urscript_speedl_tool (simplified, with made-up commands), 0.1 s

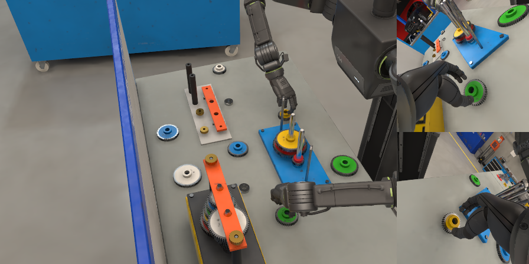R 230 999 1136, 0 100 0, 53 0 -85, 40, tips 13 13 104, 19 65 105, 5 66 105, -8 34 55, -18 33 50. L 173 998 706, 0 100 0, 21 0 -98, 40, tips 13 -13 104, 20 -65 105, 6 -66 105, -8 -34 56, -18 -33 50. Base. Camera 1047, -6 70 72, 100 8 0

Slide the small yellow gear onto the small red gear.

right: speedl(in_tool([0.000, -0.001, 0.049, 0.00, 0.00, 0.00]), a=5)
right: rq_move(130)
right: set_thumb([0.000, 0.000, 0.000])
right: set_index([0.000, 0.000, 0.000])
right: set_middle([0.000, 0.000, 0.000])
right: set_ring([0.000, 0.000, 0.000])
right: set_little([0.000, 0.000, 0.000])
left: speedl(in_tool([0.000, 0.000, 0.000, 0.00, 0.00, 0.00]), a=5)
left: rq_move(128)
left: set_thumb([0.000, 0.000, 0.000])
left: set_index([0.000, 0.000, 0.000])
left: set_middle([0.000, 0.000, 0.000])
left: set_ring([0.000, 0.000, 0.000])
left: set_little([0.000, 0.000, 0.000])
set_base([0.000, 0.000, 0.00])
